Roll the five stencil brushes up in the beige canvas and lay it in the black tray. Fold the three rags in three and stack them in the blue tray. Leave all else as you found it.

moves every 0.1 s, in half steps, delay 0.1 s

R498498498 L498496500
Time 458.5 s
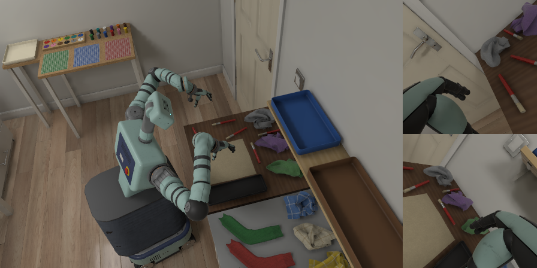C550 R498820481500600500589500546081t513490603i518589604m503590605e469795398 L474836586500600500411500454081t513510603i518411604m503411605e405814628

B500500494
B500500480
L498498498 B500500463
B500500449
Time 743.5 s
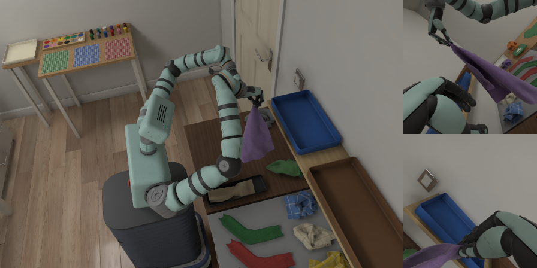C550 R533736478517598504596482522000t513536605i519542606m503540606e502741411 L522771532527590465460544581030t513482604i518440605m503439605e439772585

hold
R499496496
L499496496
L499496494
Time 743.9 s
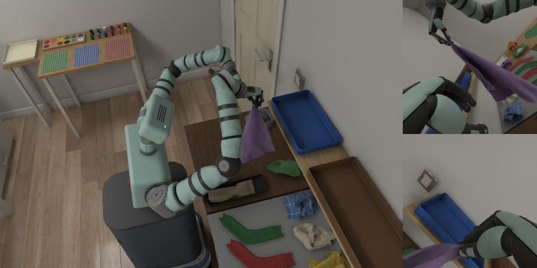C550 R533736478517598504596482522000t513536605i519542606m503540606e502741411 L522771531527590465460544581030t513482604i518440605m503439605e440772585

hold
hold
hold
L498502500489492506500
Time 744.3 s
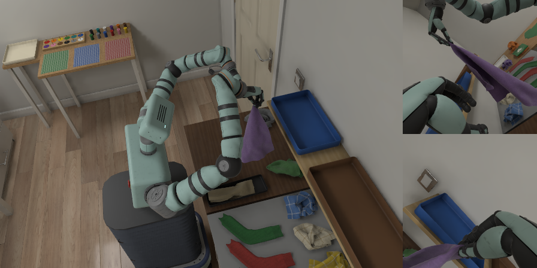C550 R534736478517598504596482522000t513536605i519542606m503540606e502741411 L522770531527590465460544581030t513482604i518440605m503439605e440772585

R496498497 L498508502480486515500e495524505
R496498499 L496512501477484519500e497528506
L496512501477484519500e497530506
R496496497 L498510502477484519500e495530505
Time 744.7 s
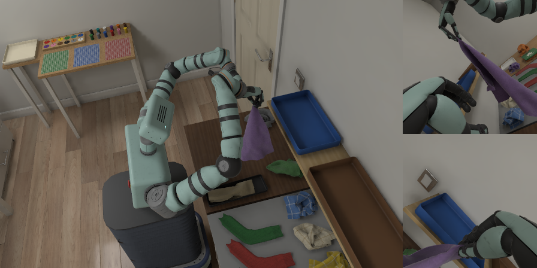C550 R533736478517598504596482522000t513536605i519542606m503540606e502741411 L522773531522587456449549571031t513482604i518440605m503439605e438775586

R496498497 L498512500477486519500e493530505
L496512499477486519500e491526505
R496498497 L496512499477484519500e491530505
L498512500477484519500e493530503
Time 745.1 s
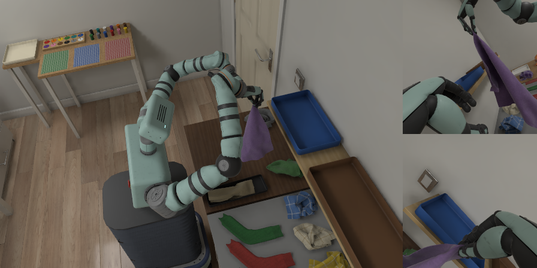C550 R533736478517598504596482522000t513536605i519542606m503540606e502741411 L521776532515580442432551553031t513482604i518440605m503439605e435783588

L498512500477484519500e493526503
L496512499479484519500e492526503
L496512499477486519500e492528503
R496496497 L498512498475486519500e494534501
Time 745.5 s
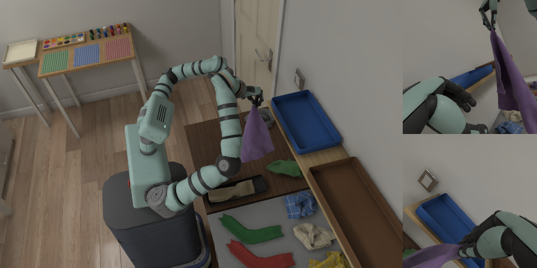C550 R533736478517598504596482522000t513536605i519542606m503540606e502741411 L521779532512571430420548535031t513482604i518440605m503439605e432788589

L498514498473486518500e496544499
L496512497473488518500e492540499
L496512497473488518500e488530500
L497514495471486518500e490532499
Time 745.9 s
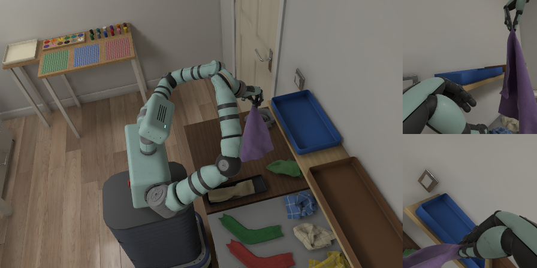C550 R533736478517598504596482522000t513536605i519542606m503540606e502741411 L521782532510557418410541517031t513482604i518440605m503439605e430795589

L497514495471486518500e488530498
L499512496473488518500
L499512496473488518500
L497514493471486518500
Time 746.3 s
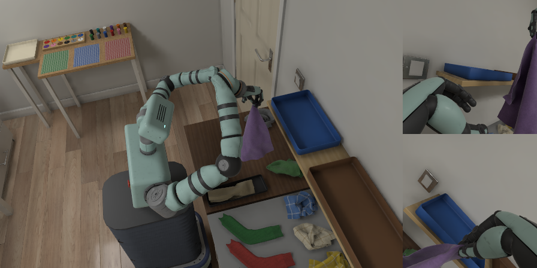C550 R533736478517598504596482522000t513536605i519542606m503540606e502740411 L520785531511542410405531502031t513482604i518440605m503439605e427799589

L497512493471486518500
L497512492473488518500
L497514492473488518500
L497514492473486520500
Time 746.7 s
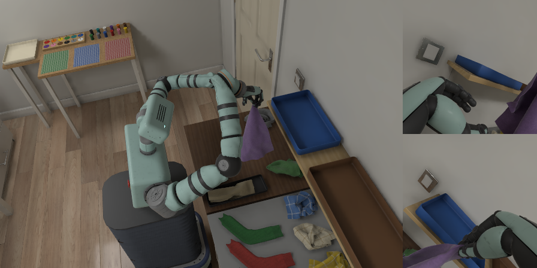C550 R533736478517598504596482522000t513536605i519542606m503540606e502741411 L520788530516523404402516487031t513482604i518440605m503439605e422800589

L497512492473488518500
L497504493484492510500
hold
L498496498500500500500
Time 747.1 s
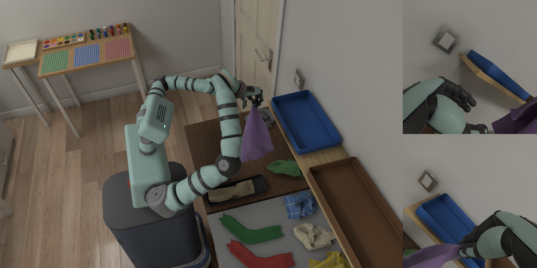C550 R533736478517598504596482522000t513536605i519542606m503540606e502741411 L520790529523508403403500477031t513482604i518440605m503439605e419798590

hold
hold
hold
R499496494
hold
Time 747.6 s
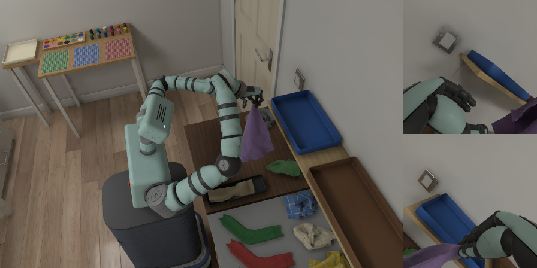C550 R533736478517598504596482522000t513536605i519542606m503540606e502741411 L521790529522508403403500478031t513482604i518440605m503439605e419799590

R497498493
hold
hold
hold
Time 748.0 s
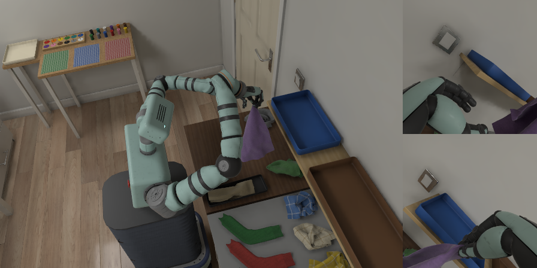C550 R533736478517598504596482522000t513536605i519542606m503540606e502741411 L521790529522508403403500478031t513482604i518440605m503439605e419799590

hold
hold
hold
hold
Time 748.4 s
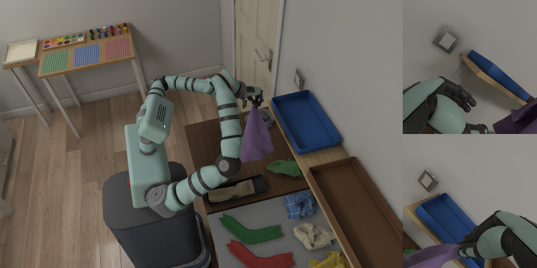C550 R533736478517598504596482522000t513536605i519542606m503540606e502741411 L521790529522508403403500478031t513482604i518440605m503439605e419799590

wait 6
L513482468504500501500t500501500i500499500m500499500
L525468439510500501500t500502500i500498500m500498500
L530464434512500504500
L527466437510500503500t500502500i500498500m500498500
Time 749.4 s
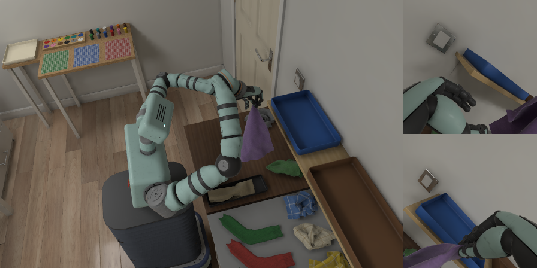C550 R533736478517598503596482522000t513536605i519542606m503540606e502741410 L524786521522513403402500478033t513483604i518438605m503438605e428787589

L525470441510500501500i500498500
L522476445512500502500t500502500i500498500m500498500
Re502506502 L517480450512500504500e541390466
L515486454510500503500e535380453
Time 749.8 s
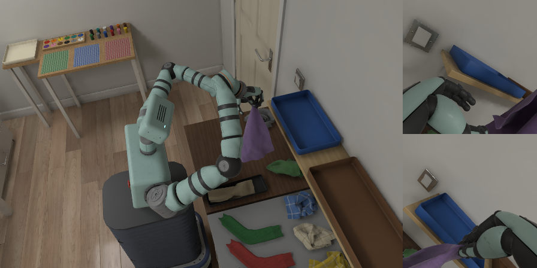C550 R533736478517598503596482522000t513536605i519542606m503540606e502741411 L530781509521520404402500479037t513485604i518436605m503436605e438767584

R499496496 L514490460508498501500e533402452
L510494459e533430456
L511500463504498501500
L511500465
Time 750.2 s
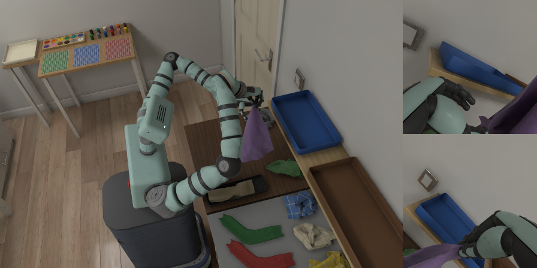C550 R533736478517598504596482522000t513536605i519542606m503540606e502741411 L533780500521523405402500478038t513486604i518436605m503435605e444750575

L509504467
L509504469
L506508471502500500500
L504510474
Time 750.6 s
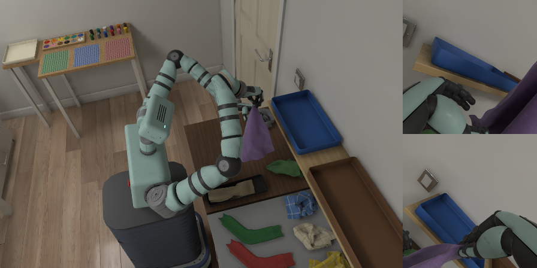C550 R533736478517598504596482522000t513536605i519542606m503540606e502741411 L536782494522524405402500478038t513486604i518436605m503435605e449745569

L502506484502500500500
L499502494
hold
hold
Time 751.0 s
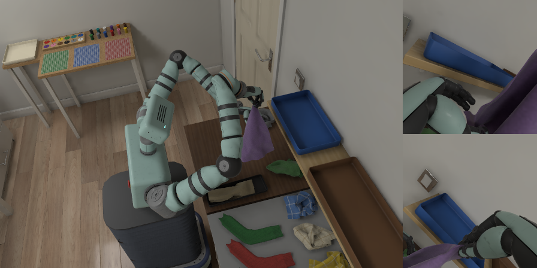C550 R533736478517598504596482522000t513536605i519542606m503540606e502741411 L537784491521526406402500478038t513486604i518436605m503435605e451744567

hold
hold
L497500493t500495500i500505500m500505500
L495502491
L495500493t500495500m500505500
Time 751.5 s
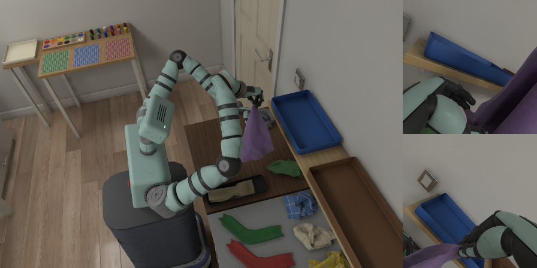C550 R533736478517598504596482522000t513536605i519542606m503540606e502741411 L536784491521526406402500478034t513484604i518438605m503437605e451744567

L495500493t500496500i500504500m500505500
Lt500496500i500504500m500505500
Li500504500m500505500
Lt500496500i500504500m500505500
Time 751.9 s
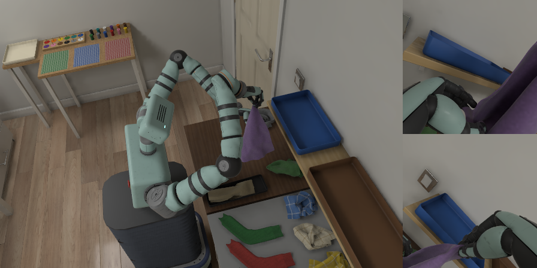C550 R533736478517598504596482522000t513536605i519542606m503540606e502741411 L536785490521526406402500478023t513479604i518443605m503444605e452743566

Lt500496500i500504500m500505500
Lt500496500i500505500m500505500
Lt500496500i500505500m500505500
Lt500496500i500505500m500505500
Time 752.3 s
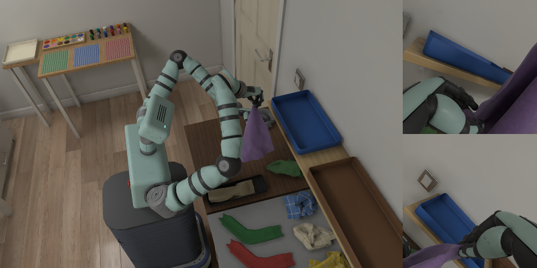C550 R533736478517598504596482522000t513536605i519542606m503540606e502741411 L536785490521526406402500478013t513475604i518448605m503449605e452743566

Lt500496500i500505500m500505500
Lt500496500i500505500m500505500
Lt500496500i500505500m500506500
Lt500496500i500505500m500506500
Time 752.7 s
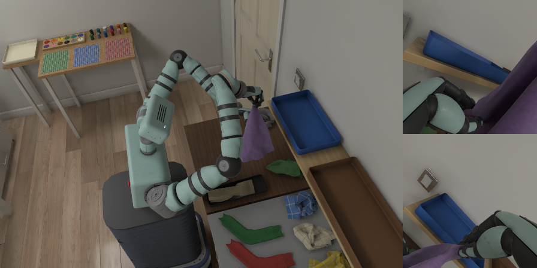C550 R533736478517598504596482522000t513536605i519542606m503540606e502741411 L536785490521526406402500478002t513470604i518455606m503456606e452743566

Lt500495500i500506499m500506499
Lt500495500i500506498
Lt500494499
hold
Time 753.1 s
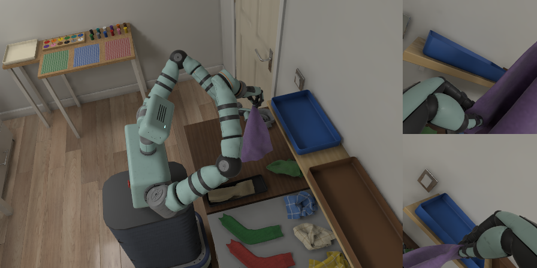C550 R533736478517598504596482522000t513536605i519542606m503540606e502741411 L536785490521526406402500478000t513468605i518457606m503460606e452743566

Lt501487495i499509497m501505498
Lt502480491i498514494m501507496
Lt502477490i497515493m501508496
hold
hold
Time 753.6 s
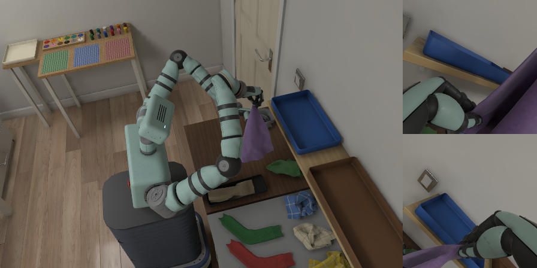C550 R533736478517598504596482522000t513536605i519542606m503540606e502741411 L536785490521526406402500478000t513467605i518459605m504461605e452743566

R500498486502500498500 L494480511514498500500
R506498473505500497500 L490466525526498500500m500508495
R507496467505500495500 L488458525530498500500
R507496469505498495500 L489456521533498499500
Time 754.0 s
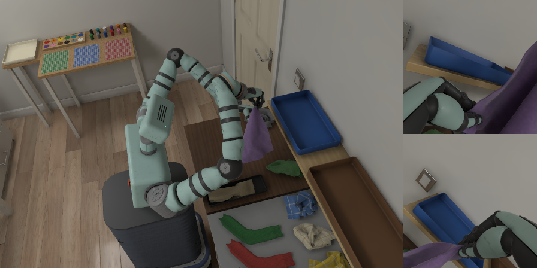C550 R534736475518598505596481522000t513536605i519542606m503540606e503742408 L535782493522535409403502477000t513466605i519460605m504461606e447739566

R506498471503498494500 L491456517533500499500i497513493m502507496
R508496471503500494500 L494458513532498501500
R510496471505500495500e513522480 L494456511535496499500
R509496469505500491500 L493450507535494495500i498514493
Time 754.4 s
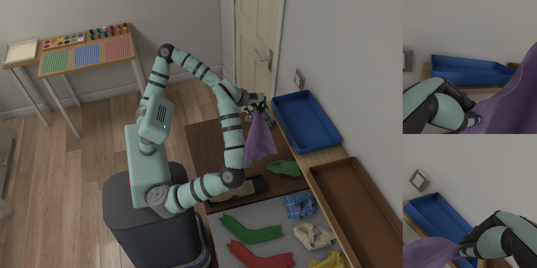C550 R536736469523597508595476522000t513536605i519542606m503540606e505744401 L534773498523555420403508478000t512465604i518459605m504461605e439729562

R507496469503500490500 L493448503535492493500m500508496
R505494468503500490500 L493448503537492493500e474460454
R507494469505500491500 L492448501537494493500e483482479
R508496473505498491500 L496448501537494493500e493494493
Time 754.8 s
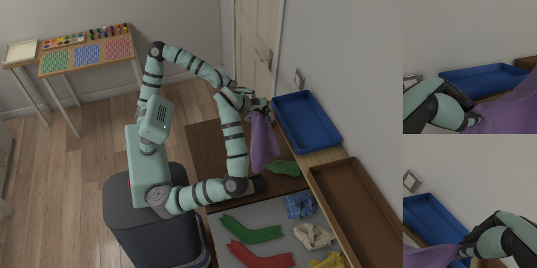C550 R539735463529595512593469521000t513536605i519542606m503540606e507748396 L533764500530573439405519477000t512465604i518460605m503462605e432718551

R508494475503498490500 L498450502535492493500e501498496
R507494477503500490500 L498450500535492493500e503498492
R505494477503500490500 L496452497531492492500e505496491
R505494479501500490500 L495454493528490490500e506494489
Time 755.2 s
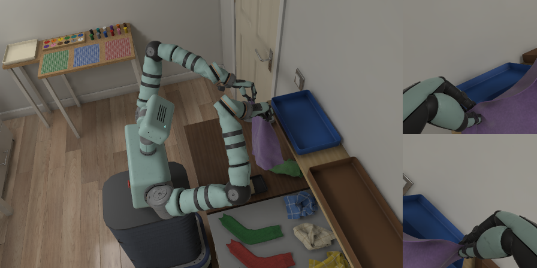C550 R541735457536592515590461521000t513536605i519542606m503540606e509753390 L533753502536585463407530478000t512465604i518459605m503462605e430717549

R505494480501500490500 L495454491526490490500e506492485
R505494482503500490500 L497456492524490489500e509494481
R505496482503500490500 L499458490524490489500e511492477
R505496482501500490500 L502460488524490489500e514492474
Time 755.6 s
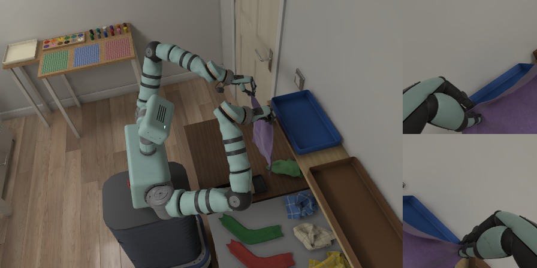C550 R543734453544588517586453520000t513536605i519542606m503540606e510757386 L533743501546587485412543479000t512465604i518459605m503462605e431715545

R504494486501500490500 L502460486526490490500e514492472
R504494488501500490500 L500462486524490489500e516494474
L497474492513494492500e512496484
R498496498 L496490497
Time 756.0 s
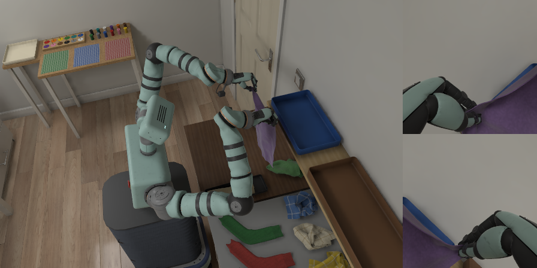C550 R545733450549585518583448519000t513536605i519542606m503540606e510760384 L534735499552585503417552481000t512465604i518459605m503462605e433714541

hold
hold
hold
hold
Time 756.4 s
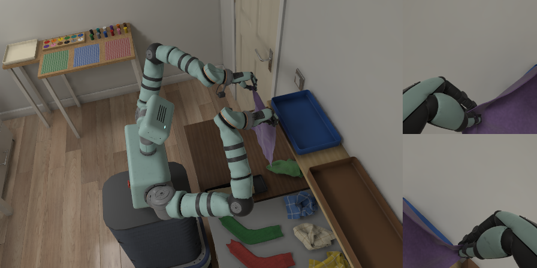C550 R545733450550585518583447519000t513536605i519542606m503540606e510760384 L534734499554584504418553481000t512465604i518459605m503462605e433714540

R496498501 L498498500502500500500
R495498503 L498500502
hold
R498496502
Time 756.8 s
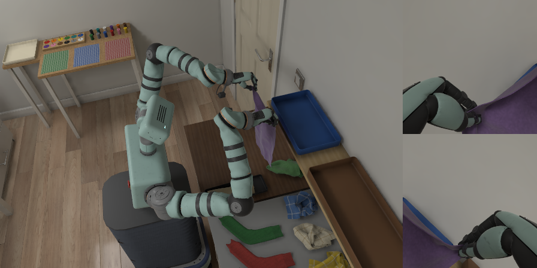C550 R545733450550585518583447519000t513536605i519542606m503540606e510760384 L534735499553584505418553481000t512465604i518459605m503462605e433714540

L496496501
hold
hold
hold
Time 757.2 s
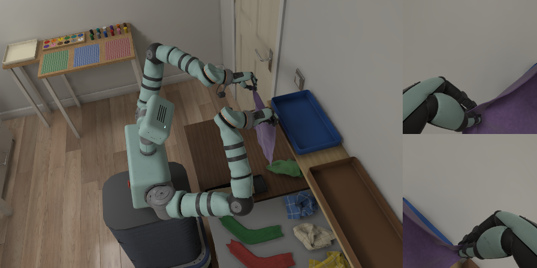C550 R545733450550585518583447519000t513536605i519542606m503540606e510760385 L534735499553584505418553481000t512465604i518459605m503462605e433714540

hold
hold
hold
hold
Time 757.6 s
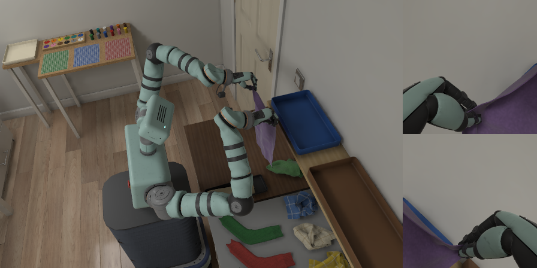C550 R545733450550585518583447519000t513536605i519542606m503540606e510760385 L534735499553584505418553481000t512465604i518459605m503462605e433714540

hold
hold
hold
hold
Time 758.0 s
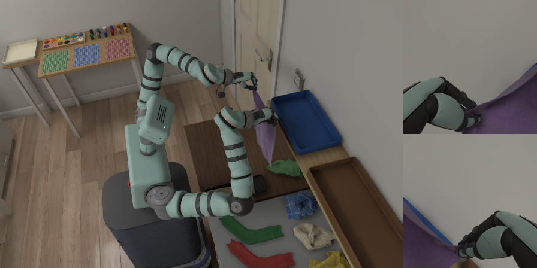C550 R545733450550585518583447519000t513536605i519542606m503540606e510760385 L534735499553584505418553481000t512465604i518459605m503462605e433714540

hold
hold
hold
hold
R496472499503500494500 L498474500501500496500e509504505
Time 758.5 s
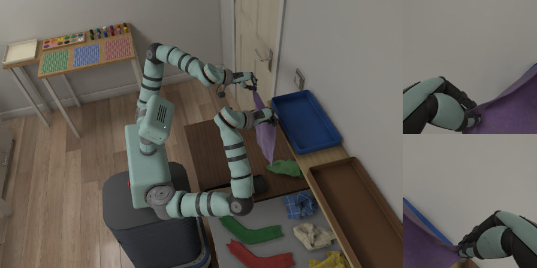C550 R545733450550585518583447519000t513536605i519542606m503540606e510760385 L534735499553584505418553481000t512465604i518459605m503462605e433714540

R496446497503500490500 L498452500501500490500e513508510
R498436498504500488500 L498442500502500488500e518512513
R500436498504500488500 L500442500502502488500e524516516
R502438498504500488500 L502440500502502488500e526516514
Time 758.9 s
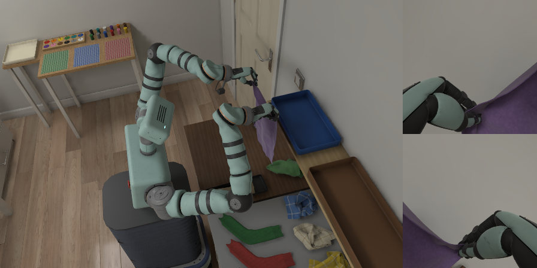C550 R546724450554582520580442518000t513536605i519542606m503540606e510756387 L534727499558581506421558482000t512465604i518459605m503462605e435715542

R502438500504498486500 L504440501502500488500e529516510
R504436501504498486500 L504440501502500488500e529516506
R504434501504500486500 L504438501502500486500e532516503
R508430501504500484500 L508432503502500484500e535516499
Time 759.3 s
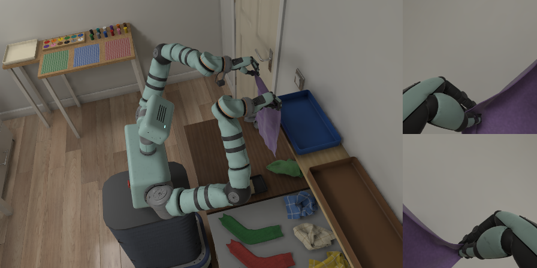C550 R548709450562575523574435517000t513536605i519542606m503540606e508750393 L536712499565575506426565483000t512465604i518460605m503462605e442719544

R512426504505500480500 L514426504503500480500e535514493
R517424507505500479500 L520422505505500479500e531508482
R525426506505500479500 L525424506505500479500e524504473
R529438506505500479500 L529440506505500479500
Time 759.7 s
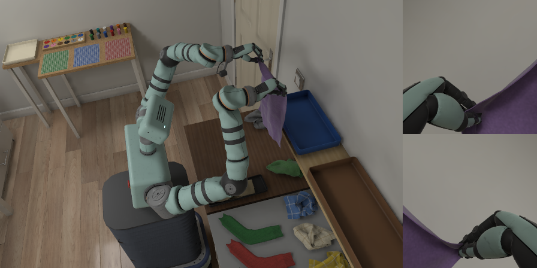C550 R551694451570567525566426515000t513536605i519542606m503540606e505745397 L540698500574567508434574484000t512465604i518460605m503462605e447720542

R531456507505500479500 L531456507505500479500
R535476509505500482500 L535474509505500482500
R539490510504500486500 L539488508504502484500
R543496510504500486500 L543494510504500486500
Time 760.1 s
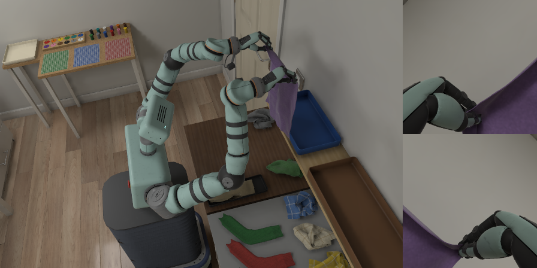C550 R560684453579555527554417513000t513536605i519542606m503540606e504743401 L549688502583555510446583487000t512465604i518460605m503462605e453722538

R545496511504500486500 L545496511504500486500
R545496511504500486500 L545498511502500486500
R545500511504500486500 L545498511502500488500
R547504513502500488500 L547502511503500490500
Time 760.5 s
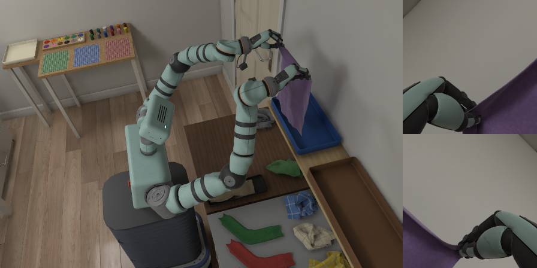C550 R570684455583548528547413511000t513536605i519542606m503540606e505744402 L558687504587548511453587489000t512465605i518460605m503462605e458725536

R549508513501500492500 L549508513501500490500e531518480
R549514511503500494500 L549514513501500492500e529520480
R545520511503500494500 L547520511501500492500e533524481
R541522510501500492500 L541522510501500492500e531526482
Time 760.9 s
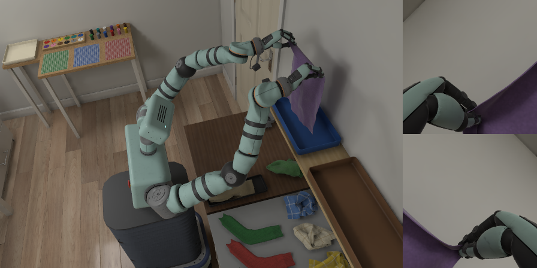C550 R583687458586542529541409509000t513536605i519542606m503540606e507747406 L571690507590542512459591490000t512465605i518460605m503462605e466730531

R535520509501500492500 L535520509501500494500
R527516508 L527518508
R521512505 L519512507501500496500
R516512504500500498500 L516510504
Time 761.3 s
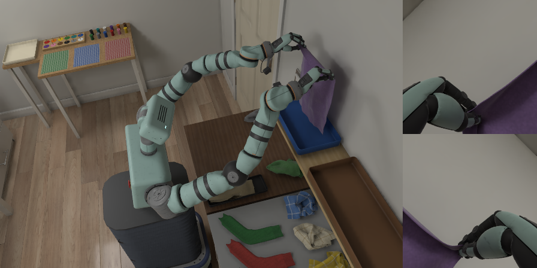C550 R591692460587539529538408509000t513537605i519542606m503540606e507749408 L580695509591539512462592491000t512465605i518460605m503462605e470734528

R514512504 L516512504
R516510504 L516512504
R516510504 L514512504
R510510503500500498500 L510510503500500498500
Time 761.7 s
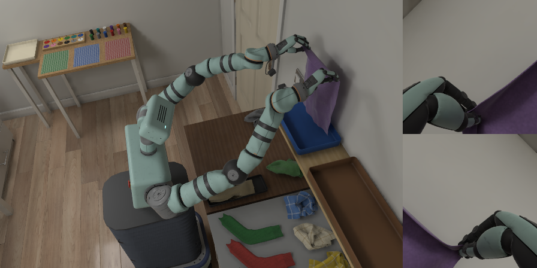C550 R596694461588538529537408509000t513537605i519542606m503540606e507750411 L584698510592538512463592491000t512465605i518460605m503462605e473736525

R506510503 L506508503
R504508501 L502508502
R500506500 L500506502
L498504502
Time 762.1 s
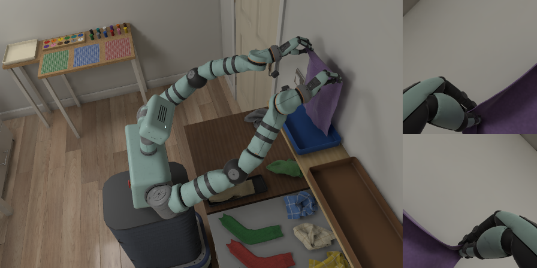C550 R598697461588538529537407509000t513537605i519542606m503540606e508751411 L586700511592537512463593491000t512465605i518460605m503462605e474738525

R496500499
L494498499
hold
hold
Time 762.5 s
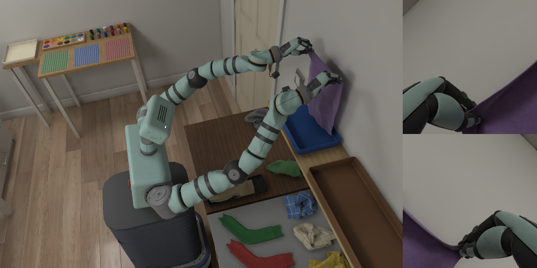C550 R598697461588538529537407509000t513537605i519542606m503540606e508751411 L587701511592537512463593491000t512465605i518460605m503462605e474738525

hold
R494496499
L492498501
R494498499
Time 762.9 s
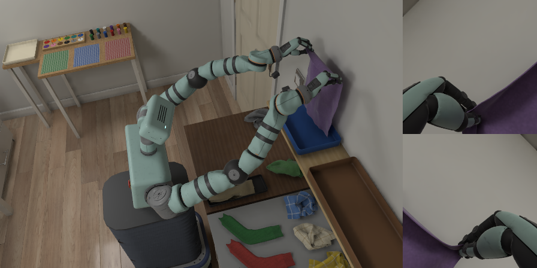C550 R598697461588538529537407509000t513537605i519542606m503540606e508751411 L587701511592537512463593491000t512465605i518460605m503462605e474738525

hold
hold
hold
hold
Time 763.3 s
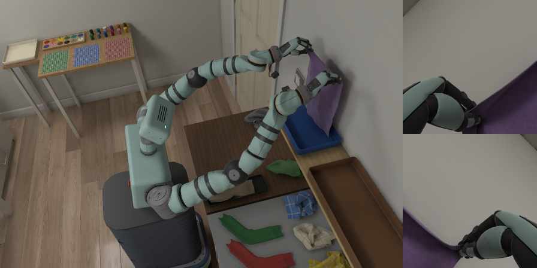C550 R598697461588538529537407509000t513537605i519542606m503540606e508751410 L586700511592537512463593491000t512465605i518460605m503462605e474738525

hold
hold
hold
hold
hold
